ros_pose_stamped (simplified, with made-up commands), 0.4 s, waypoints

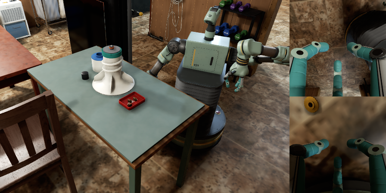R 248 -331 68, 0 0 -100, -100 -4 0, 42, tips 0 -29 147, 25 15 147, -25 14 147. L 378 202 822, 0 0 -100, -3 -100 0, 42, tips 0 29 147, 25 -14 147, -25 -15 146. Base. Camera 1561 55 1550, -76 -24 -61, -32 95 3
right_pose: {position: {x: 0.2481, y: -0.3310, z: 0.0682}, orientation: {x: 0.720, y: -0.694, z: 0.001, w: 0.001}}
right_gripper: {position: 0.0420}
right_thumb: {thumb_x: 0.0000, thumb_y: -0.0288, thumb_z: 0.1467}
right_index: {index_x: 0.0251, index_y: 0.0149, index_z: 0.1468}
right_middle: {middle_x: -0.0252, middle_y: 0.0143, middle_z: 0.1471}
left_pose: {position: {x: 0.3779, y: 0.2019, z: 0.8218}, orientation: {x: 1.000, y: -0.014, z: 0.000, w: 0.001}}
left_gripper: {position: 0.0420}
left_thumb: {thumb_x: 0.0000, thumb_y: 0.0295, thumb_z: 0.1467}
left_index: {index_x: 0.0250, index_y: -0.0143, index_z: 0.1466}
left_middle: {middle_x: -0.0248, middle_y: -0.0145, middle_z: 0.1464}
base: {forward: 0.0000, left: 0.0000, turn_left: 0.000}

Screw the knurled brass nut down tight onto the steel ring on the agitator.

right_pose: {position: {x: 0.2481, y: -0.3311, z: 0.0670}, orientation: {x: 0.720, y: -0.694, z: 0.000, w: 0.001}}
right_gripper: {position: 0.0421}
right_thumb: {thumb_x: 0.0000, thumb_y: -0.0295, thumb_z: 0.1468}
right_index: {index_x: 0.0259, index_y: 0.0153, index_z: 0.1464}
right_middle: {middle_x: -0.0251, middle_y: 0.0142, middle_z: 0.1471}
left_pose: {position: {x: 0.3798, y: 0.1998, z: 0.8210}, orientation: {x: 1.000, y: -0.014, z: -0.001, w: 0.000}}
left_gripper: {position: 0.0418}
left_index: {index_x: 0.0248, index_y: -0.0140, index_z: 0.1465}
left_middle: {middle_x: -0.0248, middle_y: -0.0146, middle_z: 0.1463}
base: {forward: 0.0815, left: -0.0356, turn_left: 0.000}
